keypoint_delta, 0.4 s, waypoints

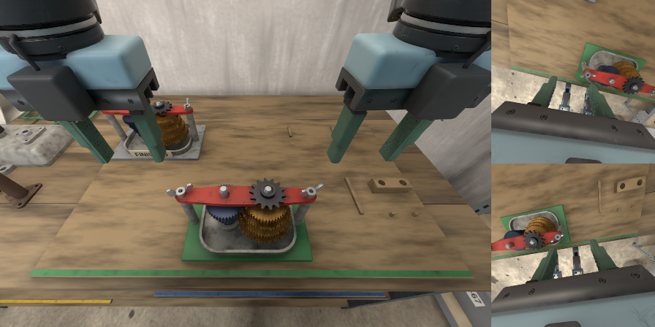R 149 166 167, 0 100 0, 100 0 4, 60. L -147 167 168, -1 100 0, 100 1 3, 58. Base. Head 0 49. Camera 395, 0 75 66, 100 0 0

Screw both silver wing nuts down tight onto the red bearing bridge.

done
